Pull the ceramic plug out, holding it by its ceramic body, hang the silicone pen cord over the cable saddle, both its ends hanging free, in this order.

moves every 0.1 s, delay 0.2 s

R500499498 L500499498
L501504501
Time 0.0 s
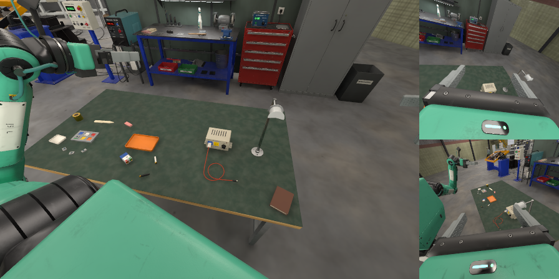C547 R589553303416526548550500587110e638616225 L443547364556526578583488445110e363606292

L502512505499499501496
L504523510498499502500
L507533515497499502492
L510542518496498502500
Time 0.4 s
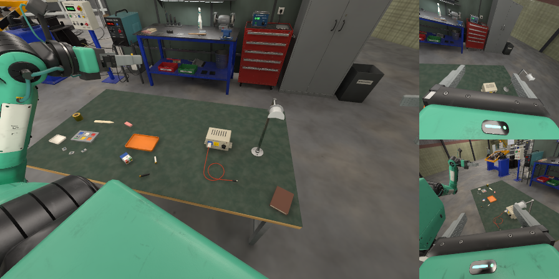C547 R589552303416526548550500587110e638615225 L444553366555528578583488446107e364608290

L513547519495498503496e498501492
L515549518495497503500e496497494
L516549516495497503496
L518549514495497504500
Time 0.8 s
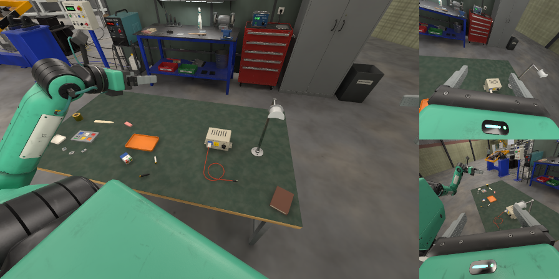C547 R589552303416526548550500587110e638615225 L449573375552536578585488449098e363609287

L520549512494497504495
L523549509494497504500e499488516
L524549507494497504495e500485521
L525548506493497504500
